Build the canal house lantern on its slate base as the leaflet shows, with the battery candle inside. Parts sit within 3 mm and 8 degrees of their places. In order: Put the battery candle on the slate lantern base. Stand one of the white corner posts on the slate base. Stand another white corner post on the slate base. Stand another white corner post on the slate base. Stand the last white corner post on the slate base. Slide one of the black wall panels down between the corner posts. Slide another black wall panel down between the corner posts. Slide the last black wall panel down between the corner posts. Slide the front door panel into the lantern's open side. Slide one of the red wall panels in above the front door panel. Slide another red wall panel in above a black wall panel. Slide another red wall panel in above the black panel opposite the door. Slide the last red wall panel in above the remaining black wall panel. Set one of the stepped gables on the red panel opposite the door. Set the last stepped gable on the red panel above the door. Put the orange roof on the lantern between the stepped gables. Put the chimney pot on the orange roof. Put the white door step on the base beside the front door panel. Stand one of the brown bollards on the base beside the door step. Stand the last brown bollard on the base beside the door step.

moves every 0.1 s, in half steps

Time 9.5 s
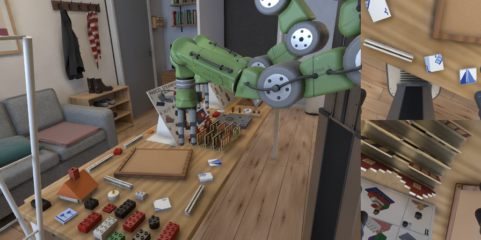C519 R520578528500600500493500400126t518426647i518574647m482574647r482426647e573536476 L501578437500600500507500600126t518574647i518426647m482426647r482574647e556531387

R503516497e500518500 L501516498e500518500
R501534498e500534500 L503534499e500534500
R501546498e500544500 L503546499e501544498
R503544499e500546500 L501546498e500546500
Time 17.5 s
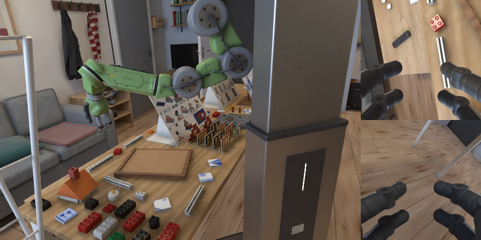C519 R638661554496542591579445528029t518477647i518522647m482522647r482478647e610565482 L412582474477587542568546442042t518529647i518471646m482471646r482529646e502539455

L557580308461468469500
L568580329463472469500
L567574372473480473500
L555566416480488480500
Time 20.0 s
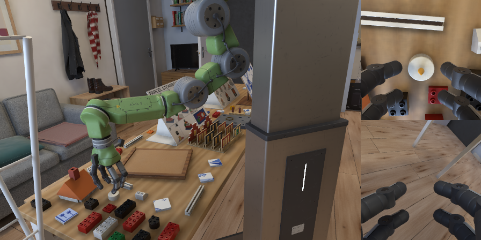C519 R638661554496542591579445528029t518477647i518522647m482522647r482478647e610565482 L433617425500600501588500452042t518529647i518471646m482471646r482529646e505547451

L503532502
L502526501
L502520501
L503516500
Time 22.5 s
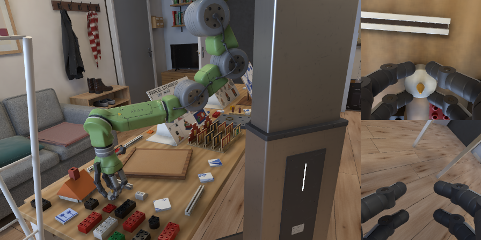C519 R638661554496542591579445528029t518477647i518522647m482522647r482478647e610565482 L433623425500600500588500452010t519512645i518486645m482484646r482515646e505550452

L501454508503506500500
L501444521506516502500
L501430547512532504500
L501418570518548506500e517484511
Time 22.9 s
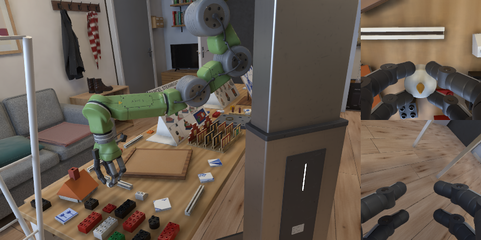C519 R638661554496542591579445528029t518477647i518522647m482522647r482478647e610565482 L433611431498600505581504442010t519512645i518486645m482484646r482515646e507546453

L500410587521558512500e517494511
L501408600523566513500e513498510
Re500500500 L501408605522568514500e507498508
L499412608519570518500e499494507
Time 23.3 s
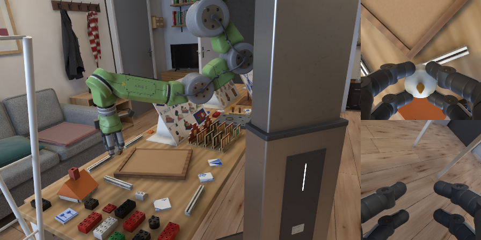C519 R638661554496542591579446528029t518477647i518522647m482522647r482478647e610565482 L433592452494598521546521414010t519512645i518486645m482484646r482515646e510545455

Re503500502 L499416614518570519500e495496506
L501420618517570521500e491492508
L503428619516570522500e487488510
L505432623513568523500
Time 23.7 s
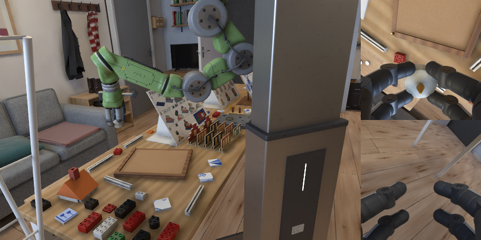C519 R638661554496542591579445528029t518477647i518522647m482522647r482478647e610565482 L433575477493594534493534406010t519512645i518486645m482484646r482515646e509543457

L510438627508566522500
L514442631507562521500i501511496m501515494r501484493
L517446630505558519500
L523448633504556518500
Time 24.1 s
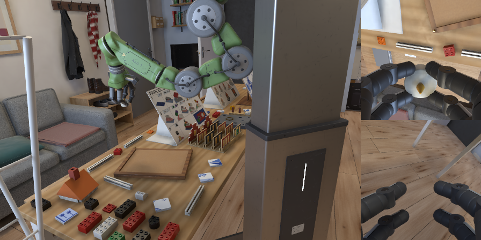C519 R638661554496542591579445528029t518477647i518522647m482522647r482478647e610565482 L436562504496592540448532421010t519512645i518486645m482484646r482515646e504540461

L531454632500552516500
L537458628500546513500
L541462619498540509500
L548466611497534508500
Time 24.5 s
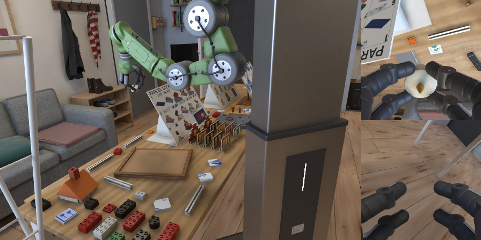C519 R638661554496542591579445528029t518477647i518522647m482522647r482478647e610565482 L443554531502592539421525444010t519512645i518486645m482484646r482515646e498535471

L554472609496532505500
L564476609493530502500
L577480609492526501500
L588484605492524501500
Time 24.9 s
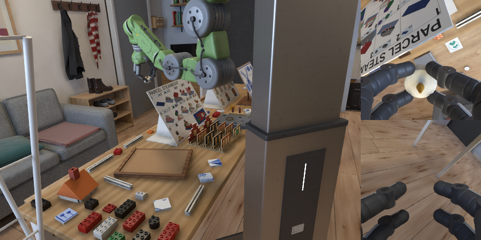C519 R638661554496542591579445528029t518477647i518522647m482522647r482478647e610565482 L456549555507594532410520461010t519512645i518486645m482484646r482515646e496528484

L598492595490520500500i501511496m501515494r501484493
L604500582488516499500i501511496m501515494r501484493
Re502500501 L608506567490514497500i501511496m501515494r501484494e526494554
L611514557490510497500i501511496m501515494r501484494e534496544
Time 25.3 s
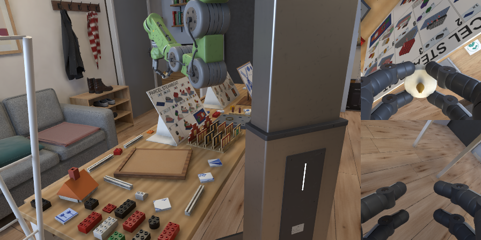C519 R638661554496542591579446528029t518477647i518522647m482522647r482478647e610565482 L478549573512597523406518472010t519512645i518486645m482484646r482515646e501524497

L615524547488506499500i501512495m501515494r501484493e540496537
L619532540488506499500t499494498i502511496m501515494r501484493e545496527
Re496502499 L622546532490504500500i502511496m502515494r502484493
L623554528490502500500i502511496m502516494r502484494
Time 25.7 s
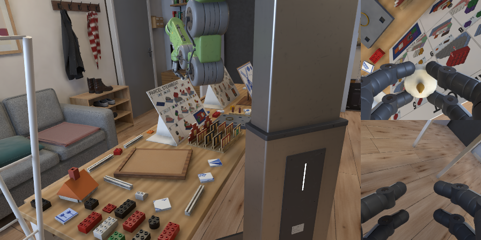C519 R638661554496542591579446528029t518477647i518522647m482522647r482478647e611565483 L503556582513598513405516474011t519513646i518486645m482484645r482515646e510524504

L621568521492500501500i502511496m502516494r502484493
L614572516492500504500i502511496m502516494r502484493
L610584512492500504500i502511496m502516494r502484493
L607590510493500505500i502511496m502516494r502484493
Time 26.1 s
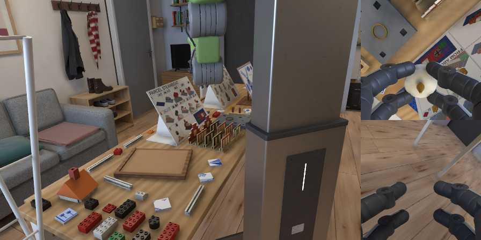C519 R638661554496542591579446528029t518477647i518522647m482522647r482478647e610565482 L529572586510599505404511473011t519513646i518486645m482484646r482515646e521529508

L602596509495500506500i502511496m502516494r502484493
L596598507498498506500i502511496m502516494r502484493
L590604505498498506500i502511496m502516494r502484493
L583604504498500506500i502511496m502516494r502484493
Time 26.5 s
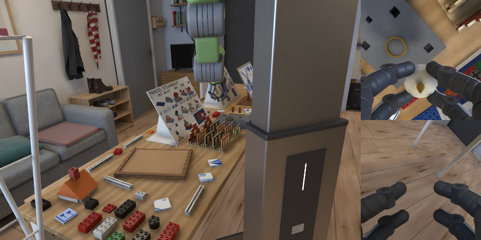C519 R638661554496542591579446528029t518477647i518522647m482522647r482478647e610565482 L550594588505600501404505472011t519513646i518486645m482484646r482515646e531536512

L570592504499500507500i502511496m502516494r502484493
L553576504501500506500t498493497i502511496m502516494r502484493
L530556501i502511496m502516493r502484493
L511536499i502511496m502516493r502484493
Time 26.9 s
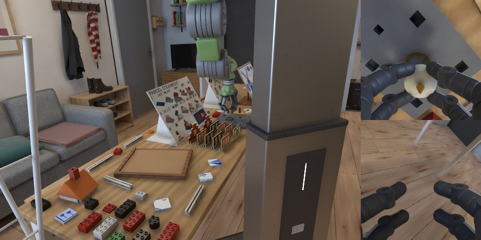C519 R638661554496542591579446528029t518477647i518522647m482522647r482478647e610565482 L562611589500600499404500473011t518513646i518486645m482484646r482515646e539538516

L501516498i502511496m502515494r502485493
L498504499t499496498i502506498m502510496r502490496
L497500498500500500500i502506498m502510496r502490496
Li502506498m502511496r502489496
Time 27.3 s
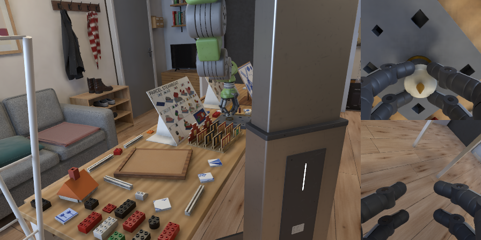C519 R638661554496542591579446528029t518477647i518522647m482522647r482478647e610565482 L562614589500600500404500473012t518514646i518485646m482483646r482516646e539539516

L498500499i502506498m502511496r502489496
L500510500i502506498m502511496r502489496
L501520498497500500500i502506498m502511496r502489496
L501514498i502507498m502511496r502489496
